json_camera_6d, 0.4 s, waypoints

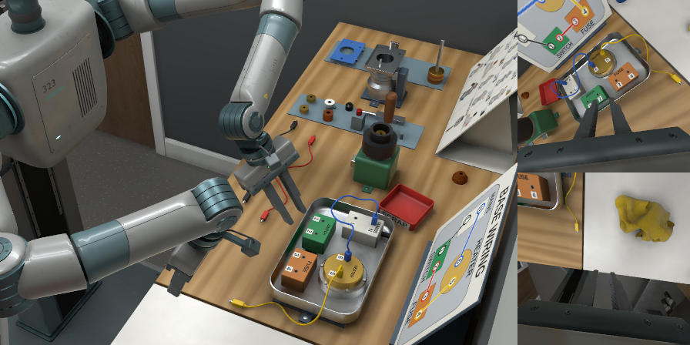R -147 204 1342, -31 59 75, -42 62 -66, 27. L 75 86 1543, 42 72 56, -74 63 -25, 27. Base. Camera 1245, 0 -73 -69
{"right": {"position": [-0.147, 0.204, 1.342], "rotation": [0.854, 0.516, -0.058, -0.420, 0.621, -0.662], "gripper": 0.027}, "left": {"position": [0.075, 0.086, 1.543], "rotation": [0.525, 0.307, -0.794, -0.740, 0.626, -0.247], "gripper": 0.027}, "base": [0.000, 0.000, 0.000]}

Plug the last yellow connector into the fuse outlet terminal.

{"right": {"position": [-0.029, 0.234, 1.438], "rotation": [0.772, 0.618, 0.145, -0.382, 0.635, -0.671], "gripper": 0.027}, "left": {"position": [0.081, 0.004, 1.649], "rotation": [0.279, 0.731, -0.622, -0.915, 0.399, 0.059], "gripper": 0.027}, "base": [0.000, 0.000, 0.000]}
